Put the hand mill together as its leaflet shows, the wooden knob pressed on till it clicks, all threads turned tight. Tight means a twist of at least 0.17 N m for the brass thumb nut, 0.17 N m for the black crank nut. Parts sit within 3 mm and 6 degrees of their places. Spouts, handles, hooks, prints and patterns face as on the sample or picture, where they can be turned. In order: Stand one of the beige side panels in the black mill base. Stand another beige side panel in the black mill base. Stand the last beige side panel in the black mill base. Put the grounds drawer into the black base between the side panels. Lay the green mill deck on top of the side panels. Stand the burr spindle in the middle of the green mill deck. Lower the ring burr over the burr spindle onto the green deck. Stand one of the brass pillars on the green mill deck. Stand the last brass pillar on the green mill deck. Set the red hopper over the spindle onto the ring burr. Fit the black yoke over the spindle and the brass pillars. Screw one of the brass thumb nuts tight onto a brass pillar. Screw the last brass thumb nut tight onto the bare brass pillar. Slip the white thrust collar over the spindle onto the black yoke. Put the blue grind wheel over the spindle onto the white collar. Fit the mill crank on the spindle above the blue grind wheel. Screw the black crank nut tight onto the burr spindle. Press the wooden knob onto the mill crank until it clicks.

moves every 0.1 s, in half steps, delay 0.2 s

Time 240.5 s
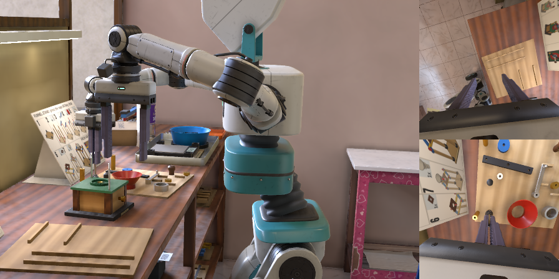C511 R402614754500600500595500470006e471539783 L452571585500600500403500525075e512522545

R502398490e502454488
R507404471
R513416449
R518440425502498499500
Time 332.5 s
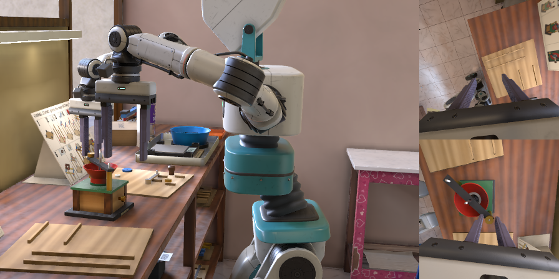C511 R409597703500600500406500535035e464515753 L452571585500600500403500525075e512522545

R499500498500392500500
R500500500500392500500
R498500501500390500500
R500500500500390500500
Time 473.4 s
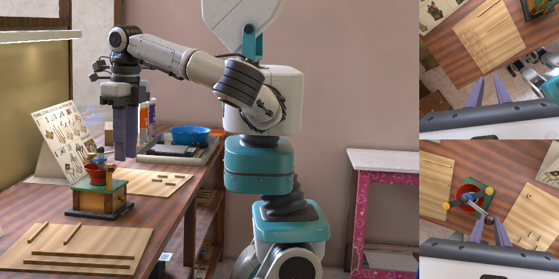C511 R429589708497600496494504600026e469527776 L451572585500600500546500589030e512522545

R486502504500482500500
R493502503
R498502501
hold
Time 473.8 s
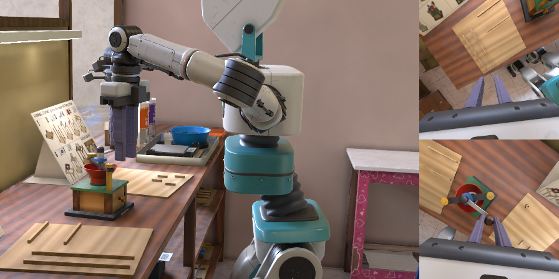C511 R425589710497600495473504596026e468528775 L451571585500600500546500589030e512522545

hold
R500502500500498500518
hold
hold
hold
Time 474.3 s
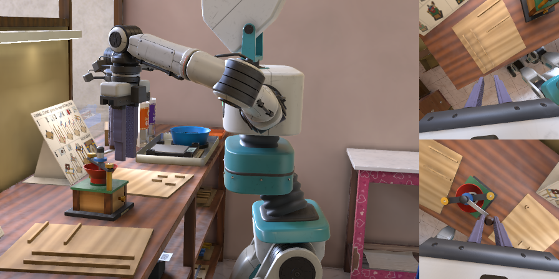C511 R425589710497600495472504596028e468529775 L451571585500600500546500589030e512522545

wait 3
R498486501
R499470503e503482497
R501448502e507470495
R503436503
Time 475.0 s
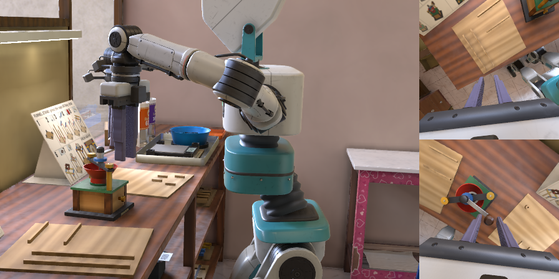C511 R425589710498600495472504596044e468528775 L451571585500600500546500589030e512522545

R514438512
R526450526
R542458543
R554462557
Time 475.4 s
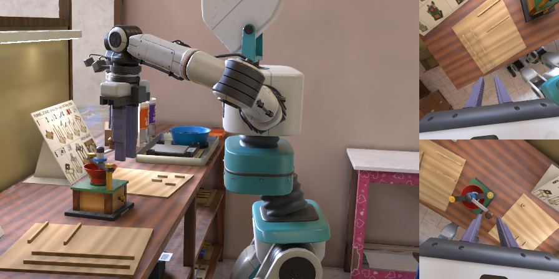C511 R426576711497600495472504596044e470522775 L451572585500600500546500589030e512523545

R558466560
R554468556
R542482543
R530498531
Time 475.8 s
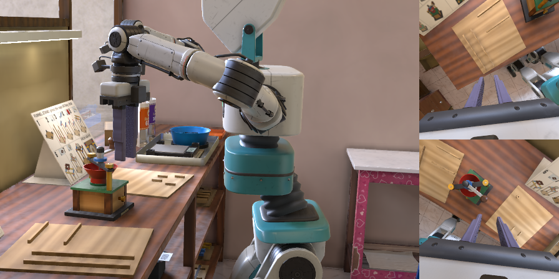C511 R436567722497600494472505596044e479521786 L451571585500600500546500589030e512523545

R516514517
R507520506e508504510
R503516501
hold
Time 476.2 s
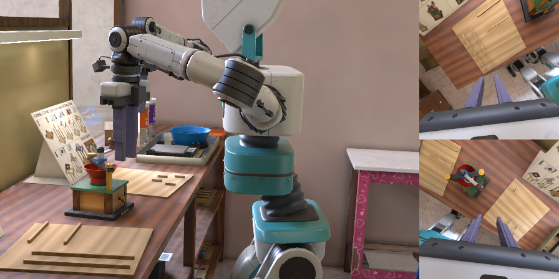C511 R443566729497600494472505596044e485522793 L451571585500600500546500589030e512523545

hold
hold
hold
hold
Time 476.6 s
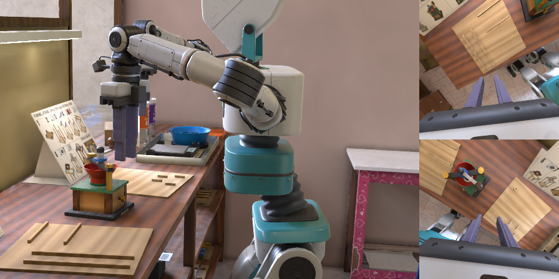C511 R444568729497600495472504596044e485522793 L451571585500600500546500589030e512523545

hold
hold
hold
hold
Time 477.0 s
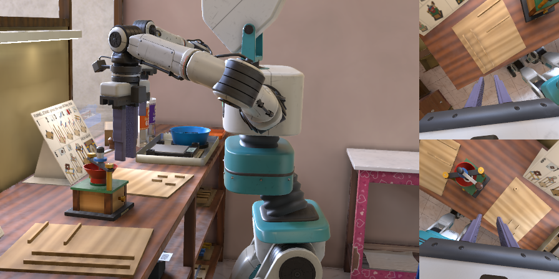C511 R444568729497600495472504596044e485522793 L451571585500600500546500589030e512523545

hold
hold
hold
hold
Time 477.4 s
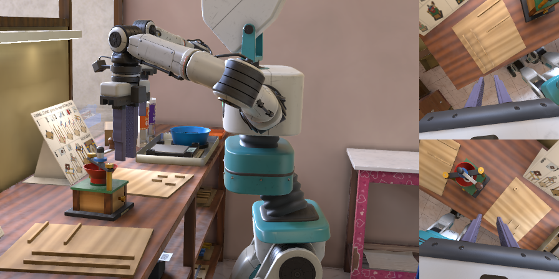C511 R444568729497600495472504596044e485522793 L451571585500600500546500589030e512523545

done
